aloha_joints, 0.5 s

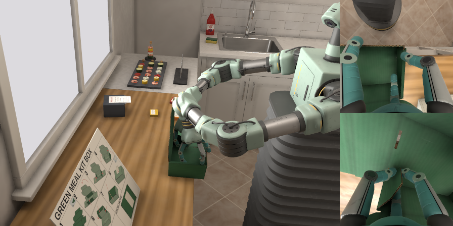R joints 71 19 -90 81 101 -96 14, 533 -77 896, 3 1 -100, 21 98 2, 0, tips 0 -8 145, 3 5 145, -6 4 145. L joints 73 18 -83 81 135 -132 54, 464 103 960, -31 14 -94, -49 83 28, 91, tips 0 19 147, 72 -39 146, -47 -35 148. Torso joints 468. Base. Camera 535 1204 1765, 4 -88 -48, -100 -8 5
[1.276, 0.313, -1.446, 1.409, 2.354, -2.312, 0.946, 0.64, 0.000, 0.019, 0.147, 0.072, -0.039, 0.146, -0.047, -0.035, 0.148, 1.248, 0.339, -1.568, 1.411, 1.768, -1.675, 0.244, 0.00, 0.000, -0.008, 0.145, 0.003, 0.005, 0.145, -0.006, 0.004, 0.145, 0.468, 0.000, 0.000, 0.000]

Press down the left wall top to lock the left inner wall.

[1.223, 0.295, -1.434, 1.395, 2.287, -2.329, 0.853, 0.53, 0.000, 0.008, 0.145, 0.072, -0.040, 0.147, -0.048, -0.036, 0.148, 1.221, 0.320, -1.571, 1.351, 1.772, -1.668, 0.205, 0.18, 0.000, 0.013, 0.131, -0.022, -0.013, 0.122, 0.020, -0.011, 0.123, 0.466, 0.000, 0.000, 0.000]
